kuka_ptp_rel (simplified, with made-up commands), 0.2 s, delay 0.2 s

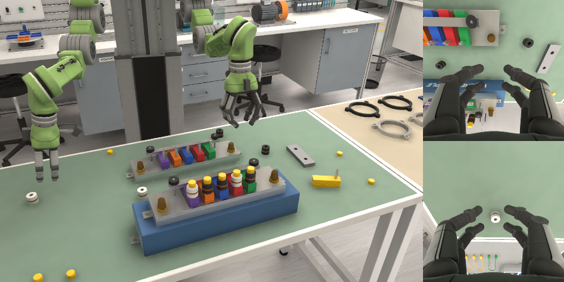R joints 9 -2 59 41 29 -116 15, 551 -312 87, 4 -18 -98, 97 23 0, 38, tips 19 -27 146, 18 27 147, -18 27 147, -18 -27 146. L joints 7 -21 73 62 50 -135 -37, 502 251 166, 14 2 -99, -18 98 0, 34, tips 19 25 147, 18 -25 147, -18 -25 146, -18 25 147. Torso joints 768. Base. Camera 1433 -18 680, -84 16 -52, 19 98 0

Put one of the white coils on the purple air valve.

R: PTP_REL {A1 1.89, A2 3.24, A3 -3.17, A4 -1.70, A5 -1.16, A6 2.73, A7 -3.24}
L: PTP_REL {A1 0.05, A2 -0.02, A3 0.00, A4 0.01, A5 0.02, A6 0.00, A7 -0.04}
L: GRIP(34.0)
